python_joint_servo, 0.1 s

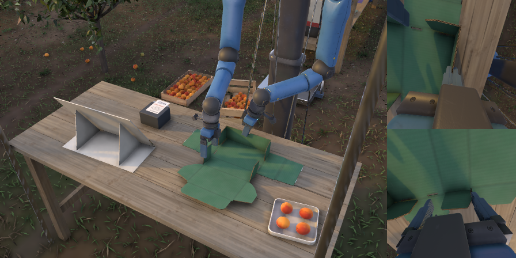R joints -14 10 73 -1 -78 -77, 500 -118 61, 9 0 -100, 100 2 9, 94. L joints -35 -8 94 13 -77 -56, 328 -18 73, 1 -27 -96, -100 -1 -1, 3. Torso joints 845. Base. Camera 1562 483 1120, -67 -43 -61, -52 85 -3
right.servo_j([-0.240, 0.177, 1.274, -0.025, -1.361, -1.351])
right.gripper.move(0.094)
left.servo_j([-0.616, -0.135, 1.645, 0.219, -1.350, -0.981])
left.gripper.move(0.003)
torso.move(0.845)
base.move(0.000, 0.000, 0.000)

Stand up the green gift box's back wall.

right.servo_j([-0.246, 0.117, 1.401, -0.012, -1.469, -1.348])
left.servo_j([-0.620, -0.129, 1.616, 0.216, -1.335, -0.976])
left.gripper.move(0.000)
torso.move(0.844)
